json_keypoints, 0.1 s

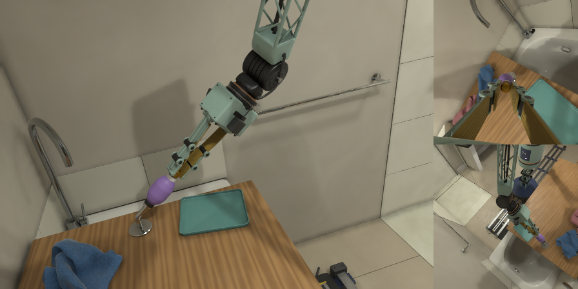R 822 525 164, 0 77 -64, 39 -59 -70, 26. Base. Camera 46 563 638, 86 -16 -48, -26 -96 -14
{"arm": {"points": [821.7, 432.8, 240.8, 813.4, 538.3, 179.8, 831.3, 511.2, 147.6]}, "base": [0.0, 0.0, 0.000]}

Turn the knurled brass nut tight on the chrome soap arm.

{"arm": {"points": [821.2, 432.9, 240.6, 820.9, 531.6, 171.5, 822.0, 518.7, 156.1]}, "base": [0.1, 0.0, 0.000]}
